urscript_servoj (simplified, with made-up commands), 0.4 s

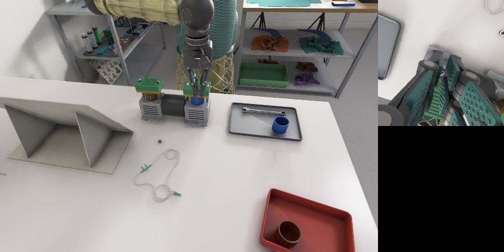R joints 109 18 83 78 107 93 -123, 826 48 194, 1 0 -100, 4 -100 0, 8. Torso joints 434. Base. Camera 1402 114 603, -69 -13 -71, -13 99 -5
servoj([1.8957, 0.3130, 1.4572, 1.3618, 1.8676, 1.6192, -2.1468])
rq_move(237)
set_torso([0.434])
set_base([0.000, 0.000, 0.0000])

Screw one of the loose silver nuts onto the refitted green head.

servoj([1.9031, 0.3084, 1.4885, 1.4505, 1.8804, 1.6260, -2.2725])
rq_move(255)
set_base([0.000, 0.000, -0.0001])
